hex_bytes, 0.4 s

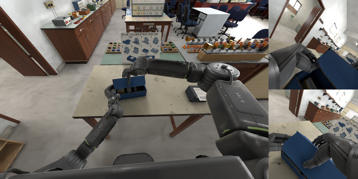R -56 419 433, -24 97 -7, -42 -4 91, 66, tips 13 0 105, 18 78 105, 3 79 105, -10 78 102, -23 78 90. L -149 472 423, 25 16 96, 96 6 -26, 4, tips 14 -27 105, 19 -45 106, 3 -43 104, -10 -42 101, -23 -49 92. Base. Head -4 50. Camera 591, 0 77 64, 100 0 0

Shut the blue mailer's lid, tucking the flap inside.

7EC7FE80780480A7E72FC8008008008008008008008008008008008008008008008037F867B7D27EA83EA897F78BC7F98027467F980174280F80072A80C7FF791800800800800800800
